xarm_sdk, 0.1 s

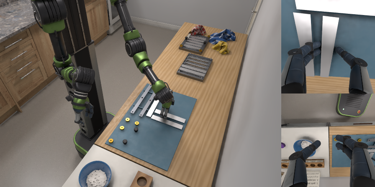R 343 -365 1084, 0 0 -100, -23 97 0, 39, tips 0 -28 145, 12 27 147, -12 27 147. L 579 55 886, 0 0 -100, -17 99 0, 39, tips 0 29 145, 12 -28 146, -12 -28 147. Base. Camera 956 -752 1904, -42 59 -69, 82 58 0
right.set_servo_cartesian([342.8, -365.3, 1084.3, 180.0, 0.2, -166.7])
right.set_gripper_position(260)
right.move_thumb(0.0, -28.4, 145.4)
right.move_index(11.5, 27.2, 146.6)
right.move_middle(-11.5, 27.2, 146.6)
left.set_servo_cartesian([578.9, 55.1, 885.5, 179.8, 0.2, -170.2])
left.set_gripper_position(264)
left.move_thumb(0.0, 28.7, 145.5)
left.move_index(11.5, -27.5, 146.4)
left.move_middle(-11.5, -27.6, 146.8)
base.move(0.0, 0.0, 0.0)

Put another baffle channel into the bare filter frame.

right.set_servo_cartesian([342.7, -365.3, 1084.3, 180.0, 0.2, -166.7])
right.move_thumb(0.0, -28.5, 145.4)
right.move_index(11.5, 26.5, 146.6)
right.move_middle(-11.5, 27.5, 146.6)
left.set_servo_cartesian([578.9, 55.4, 884.2, 179.9, 0.2, -170.2])
left.move_thumb(0.0, 28.7, 145.4)
left.move_index(11.5, -27.5, 146.3)
left.move_middle(-11.5, -27.6, 146.7)
base.move(0.0, -0.1, 0.0)
